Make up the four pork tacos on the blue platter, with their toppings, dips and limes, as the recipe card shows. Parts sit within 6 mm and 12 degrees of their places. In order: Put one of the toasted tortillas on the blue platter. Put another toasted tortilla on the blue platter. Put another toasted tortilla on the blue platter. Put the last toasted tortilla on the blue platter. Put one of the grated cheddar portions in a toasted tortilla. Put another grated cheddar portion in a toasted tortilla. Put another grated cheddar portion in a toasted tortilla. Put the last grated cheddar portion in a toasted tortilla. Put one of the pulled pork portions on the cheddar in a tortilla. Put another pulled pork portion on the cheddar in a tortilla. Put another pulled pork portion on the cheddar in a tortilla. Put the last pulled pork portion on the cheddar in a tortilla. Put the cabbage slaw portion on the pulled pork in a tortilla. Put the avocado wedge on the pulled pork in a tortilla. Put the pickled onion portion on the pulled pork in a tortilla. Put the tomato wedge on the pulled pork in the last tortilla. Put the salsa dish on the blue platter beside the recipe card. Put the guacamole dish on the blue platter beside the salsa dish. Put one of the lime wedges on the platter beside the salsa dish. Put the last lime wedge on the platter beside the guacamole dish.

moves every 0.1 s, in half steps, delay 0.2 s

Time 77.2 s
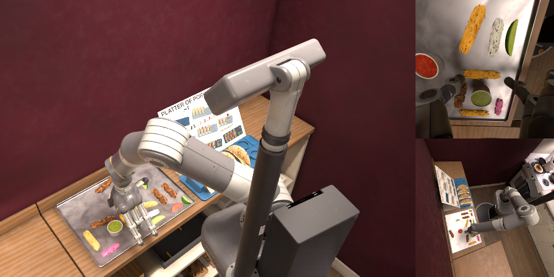C541 R441788462500600500568500426087t500444676i530625657m500554678r470624658e482644411

hold
hold
hold
hold
R502514501
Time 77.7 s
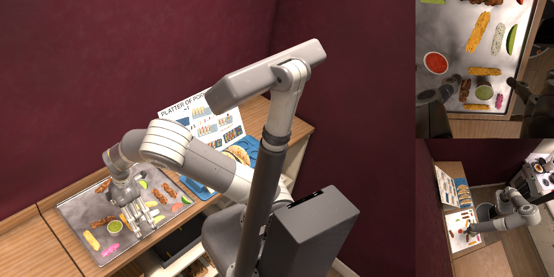C541 R439782464501600499569499428099t500437676i530625657m500560678r470624658e483643410

R503530500503502500500
R501542498
R501544498
R502534501
R502522501
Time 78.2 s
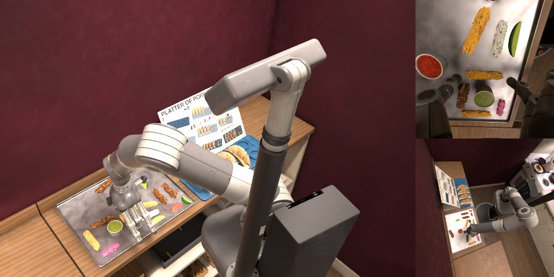C541 R440789464501600500568499427099t500437676i530625657m500560678r470624658e480647410

hold
R500502500t500500499
hold
Rm500501500
hold
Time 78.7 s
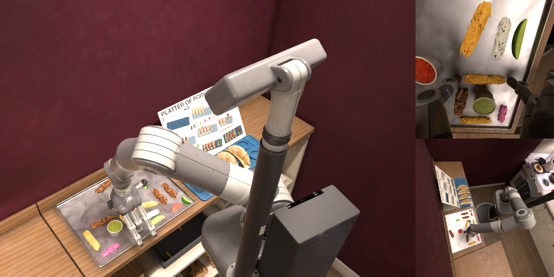C541 R440792464501600500568499427099t500437676i530625657m500560678r470624658e478650411

R500504500
hold
R501504498
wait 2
Rt500505501m500495501
Rm500494500
Rt500505500
hold
Rm500494501
Rt500503500
Rt500498500
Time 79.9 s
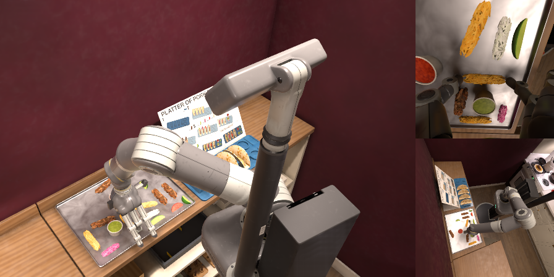C541 R440793464501600500568499427094t500440676i530625657m500558677r470624658e478650411

Rm500494500
Rm500495500
hold
Rm500494500
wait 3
Rt500503501i500499501m500496501
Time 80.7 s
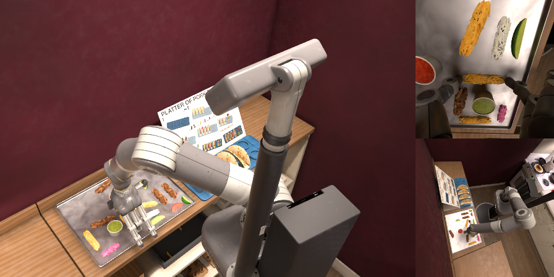C541 R440793464501600500568499427092t500439676i530625657m500554677r470624658e478650411

Rt500506500i500497503m500492500r500499501
Rt500509500i500493506m500487500r500494505
Rt500507500i500492507m500488500r500491508
Rt500505500i500492507m500490500
Rt500505500r500494504
Ri500497502
hold
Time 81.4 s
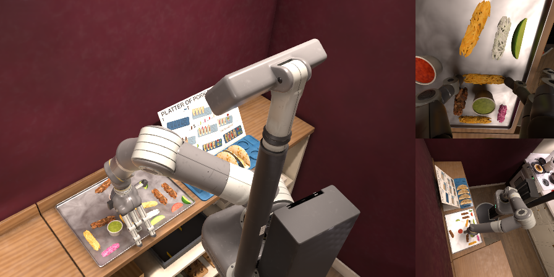C541 R440793464501600500568499427089t500442676i530618663m500553678r470617664e478650411

Ri500499500r500495503
R499502502i500497502
R500492503i500495503r500495503
R500478503i500494504r500497502
R502454501t500506500r500497502
R502434501i500495503r500497502
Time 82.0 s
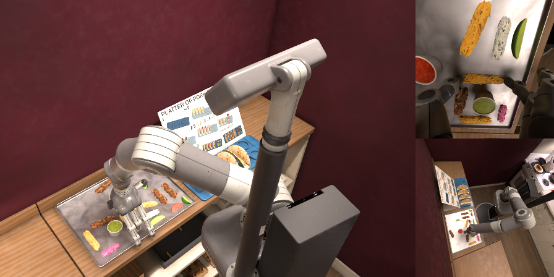C541 R440792464501600500568499427088t500441676i530612667m500553678r470609669e478649411

R505428504i500496502r500497502
R514434511
R537454536
R561474561
R577490579
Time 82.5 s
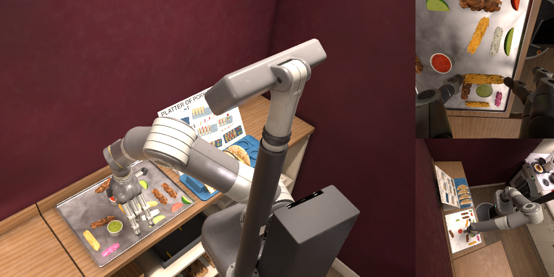C541 R441776465500600500568500427088t500442676i530605671m500553678r470605671e487640409

R585496586
R588500588
R589500587
R590500585
R590498585
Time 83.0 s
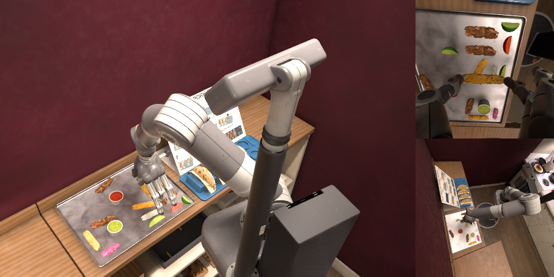C541 R459772484500600500568500427088t500442676i530604671m500553678r470604672e491634423

R593498582
R596500579
R598500576
R601498573
R603498570
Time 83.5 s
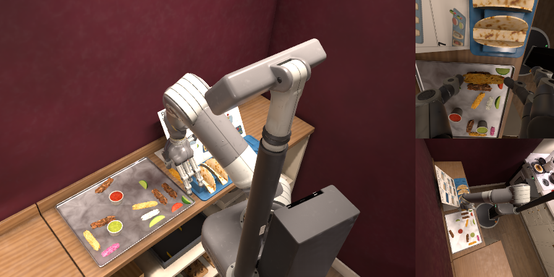C541 R487772509500600500568500427088t500442676i530604671m500553678r470604672e496632441

R603500567501502498500
R603500567
R603500567
R598502560
R584506552
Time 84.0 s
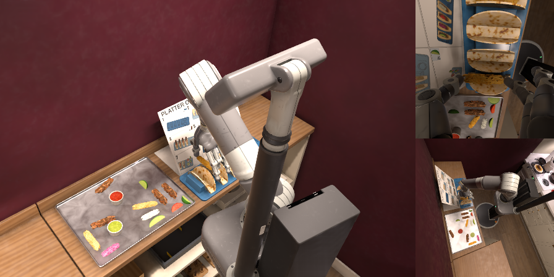C541 R515772529501600500568499427088t500442676i530604671m500553678r470604672e504633460

R557512537
R535514524e517512532
R515510510500500500500
hold
R498500499
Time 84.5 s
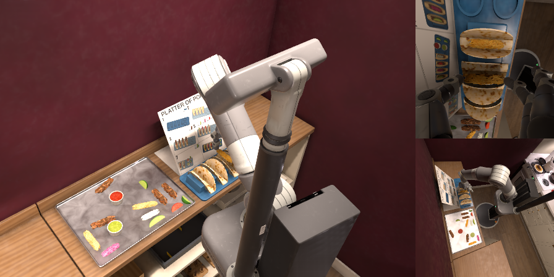C541 R535775541501600500568499427088t500442676i530604671m500553678r470604672e511637474

hold
hold
hold
R500512500
R500526500
